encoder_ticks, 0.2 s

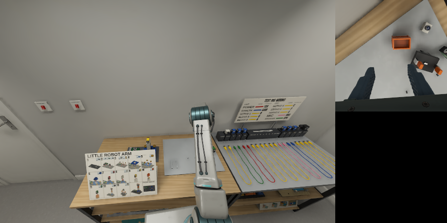R joints 9 60 -19 66 20 58 4, 679 -208 159, 0 0 -100, -55 -84 0, 54. Torso joints 589. Base. Camera 11 139 858, 81 -10 -57, -12 -99 0
2148,2726,1831,2799,2270,2705,2089,54,589,0,0,2048

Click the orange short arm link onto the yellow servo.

2185,2774,1832,2741,2279,2708,2093,54,589,0,0,2048
